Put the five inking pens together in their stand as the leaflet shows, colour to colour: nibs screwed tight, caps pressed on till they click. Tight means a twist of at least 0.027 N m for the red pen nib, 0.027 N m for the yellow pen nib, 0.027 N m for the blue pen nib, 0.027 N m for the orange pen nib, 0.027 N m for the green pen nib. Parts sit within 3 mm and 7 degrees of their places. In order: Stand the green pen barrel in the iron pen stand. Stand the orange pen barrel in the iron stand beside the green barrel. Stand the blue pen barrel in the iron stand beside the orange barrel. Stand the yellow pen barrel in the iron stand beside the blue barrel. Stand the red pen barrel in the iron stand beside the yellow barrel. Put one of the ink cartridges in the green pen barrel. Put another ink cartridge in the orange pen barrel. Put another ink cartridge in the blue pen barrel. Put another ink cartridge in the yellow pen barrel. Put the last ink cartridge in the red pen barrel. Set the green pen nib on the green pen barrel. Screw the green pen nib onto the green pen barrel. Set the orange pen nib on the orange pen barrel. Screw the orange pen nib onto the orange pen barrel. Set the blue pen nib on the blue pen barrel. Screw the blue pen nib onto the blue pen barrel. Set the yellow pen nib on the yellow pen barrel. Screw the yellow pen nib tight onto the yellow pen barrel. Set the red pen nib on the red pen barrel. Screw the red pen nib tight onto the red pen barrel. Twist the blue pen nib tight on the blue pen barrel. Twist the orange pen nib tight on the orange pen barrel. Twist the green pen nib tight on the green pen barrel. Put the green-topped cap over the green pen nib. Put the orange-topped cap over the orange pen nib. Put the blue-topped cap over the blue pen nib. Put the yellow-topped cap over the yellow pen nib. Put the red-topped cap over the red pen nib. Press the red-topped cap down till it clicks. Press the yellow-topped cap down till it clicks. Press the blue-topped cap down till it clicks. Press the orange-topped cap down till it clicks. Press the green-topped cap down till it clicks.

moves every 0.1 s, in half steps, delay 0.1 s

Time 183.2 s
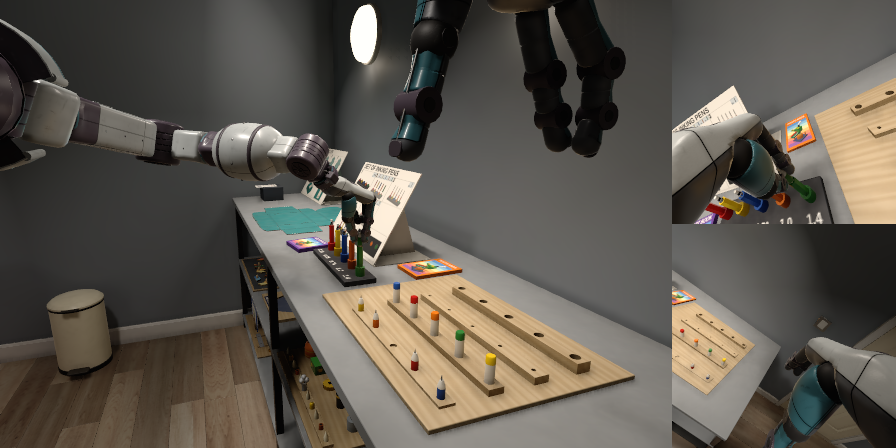C514 R528503326500600500593500537119t521486652i530630654m506630655e439451221 L514574515507599507416510446000t511453653i534436655m509444587e380514541

Lt500504500i501495500
Lt506507500i495493500
L500500500t511508500i490493500
Lt511506500i489495500
Lt508500499i493500499
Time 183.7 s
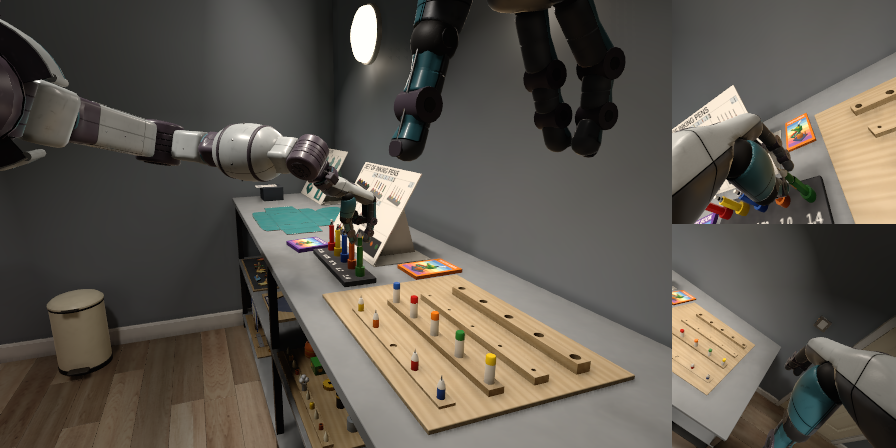C514 R529503326500600500593500537119t521486652i530630654m506630655e439451221 L514574515507599507416510446004t517460653i529428655m509444587e380514541

Lt504493499i498507499
Lt502488498i501512498
Lt499488498i502513498
Li502512497
Lt499489497
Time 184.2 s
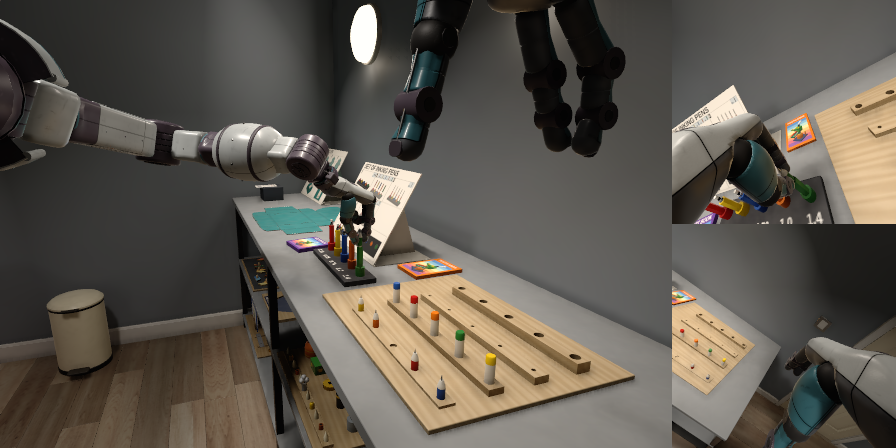C514 R528503326500600500593500537119t521486652i530630654m506630655e439451221 L514574515507599507416510446000t521458653i524431656m509444587e380514541

Lt499488497i503511496
Li504512496
Lt499487497i504512496
Lt500486497i503512496
Lt501486498i502513496
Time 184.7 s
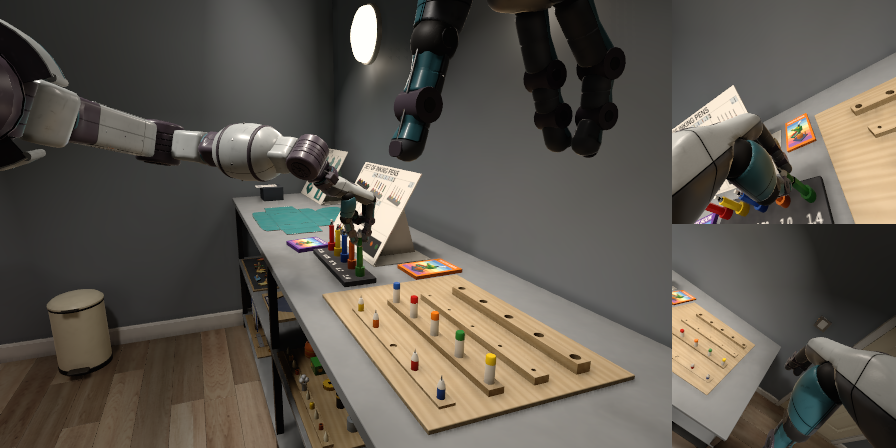C514 R529503326500600500593500537119t521486652i530630654m506630655e439451221 L514574515507599507416510446000t516456653i529433656m509444587e380514541

Lt502487498
Lt497497500i502503500
Lt496500500i503501500
Lt496501500i505499500
Lt498503500i502497500
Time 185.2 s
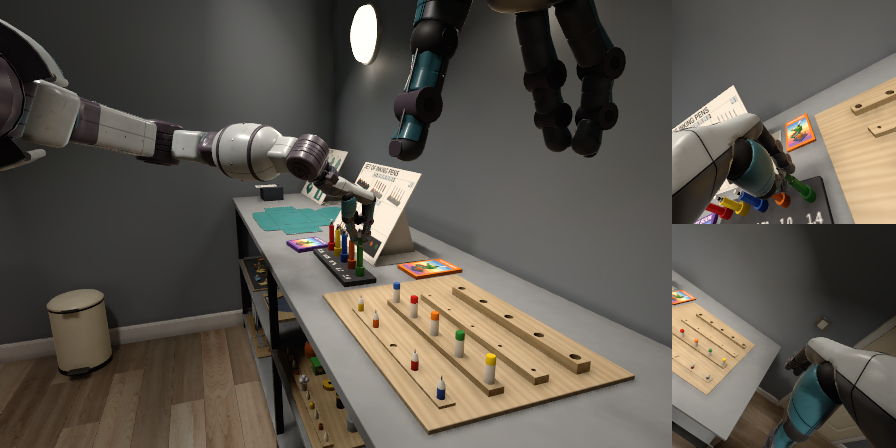C514 R528503326500600500593500537119t521486652i530630654m506630655e439451221 L514574515507599507416510446000t509453653i535437655m509444587e380514541

Lt504506500i498492500
Lt510508500i493489500
Lt512507500i489491500
Lt509502500i492496500
Lt505496499i496504499
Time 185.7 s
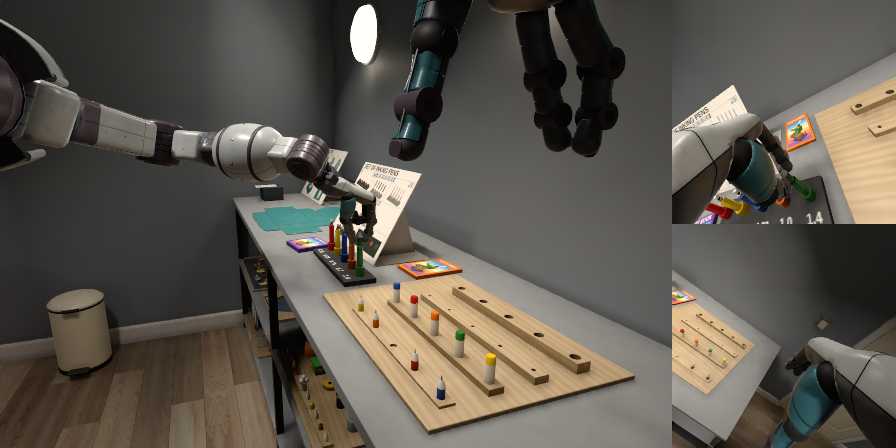C514 R529503326500600500593500537119t521486652i530630654m506630655e439451221 L514575515507599507416510446005t519461653i526427655m509444587e380514541

Lt503489498i501511498
Lt502487497i502513497
Lt499489497i502512497
hold
Lt498489497i502511496
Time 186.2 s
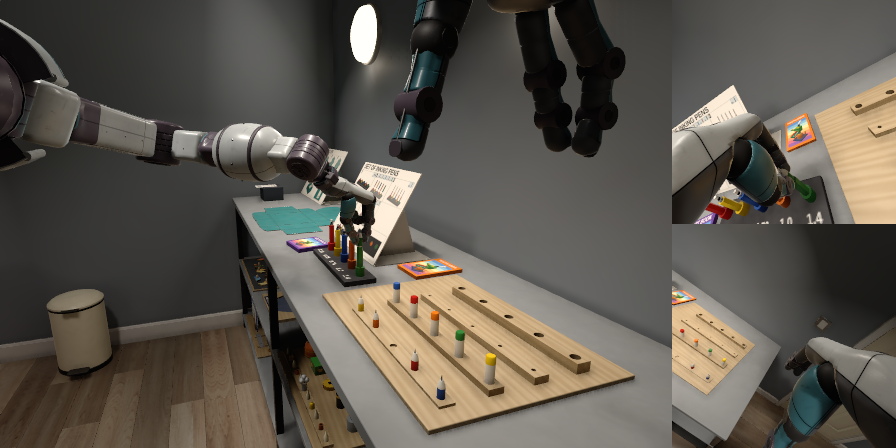C514 R529503326500600500593500537119t521486652i530630654m506630655e439451221 L514574515507599507416510446000t521458653i525431655m509444587e380514541

Lt499488497i503512496
Lt499487497i504512496
Lt500486498
Li503512497
Lt501487498i501513497
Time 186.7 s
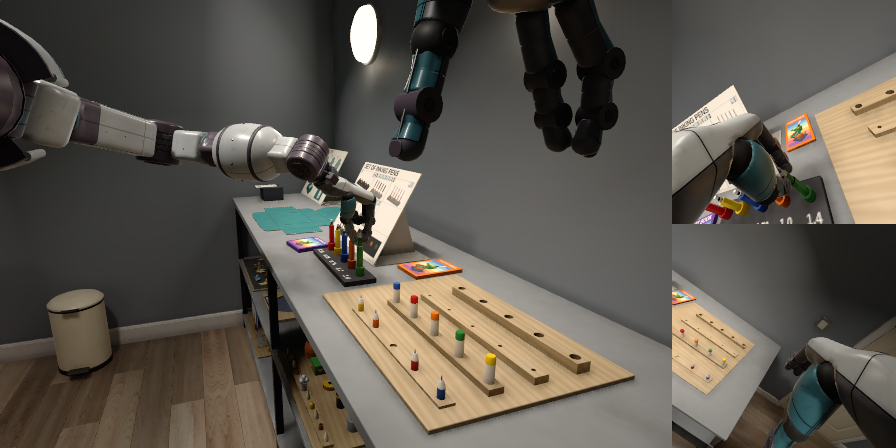C514 R529503326500600500593500537119t521486652i530630654m506630655e439451221 L514574515507599507416510446000t515455653i530433655m509444587e380514541

Lt502487498
Lt496498500i502503499
Lt496500500i505498500
Lt498502499i505496500
Lt502504499i501492500
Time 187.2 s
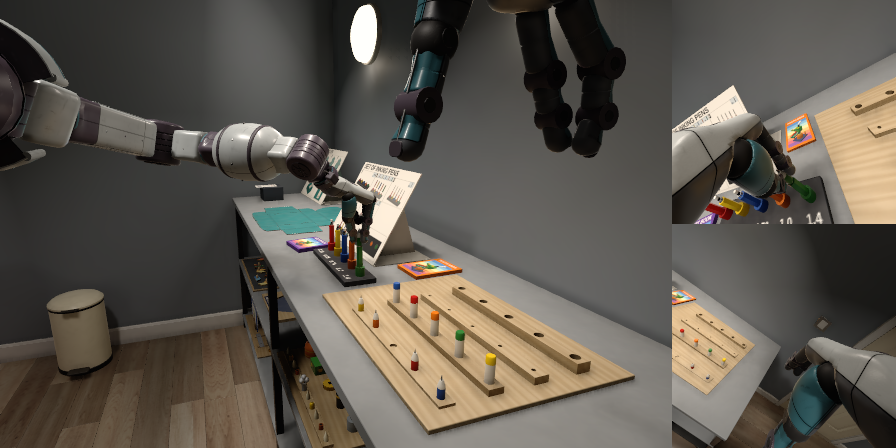C514 R529503326500600500593500537119t521486652i530630654m506630655e439451221 L514574515507599507416510446000t508454653i535439655m509444587e380514541

Lt507507500i495489501
Lt512508500i490490499
Lt511504500i490495500
Lt507499499i494501499
Lt503492499i499508499
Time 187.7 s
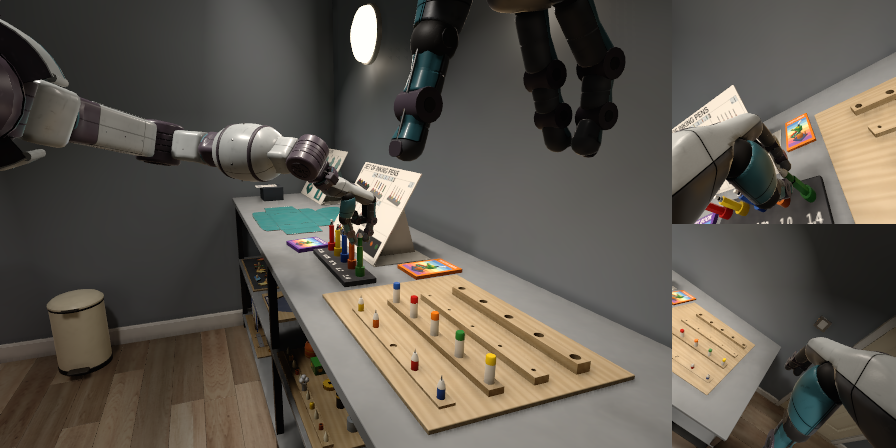C514 R529503326500600500593500537119t521486652i530630654m506630655e439451221 L514575515507599507416510446005t521461653i525427655m509444587e380514541

Lt502488498i502512498
Lt499489498i502512497
Lt499489498
L500502500t498489497i502511496
Lt499488497i503511496
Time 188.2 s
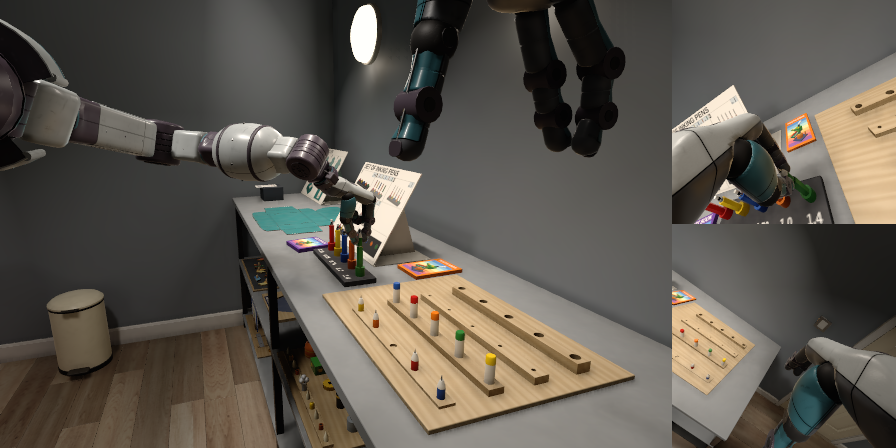C514 R528503326500600500593500537119t521486652i530630654m506630655e439451221 L514574515507599507416510446000t520458653i525431655m509444587e380514541

Lt499488497i504512496
Lt499487497
Lt500487498i503513497
Lt501487498
Lt502487498i501513496
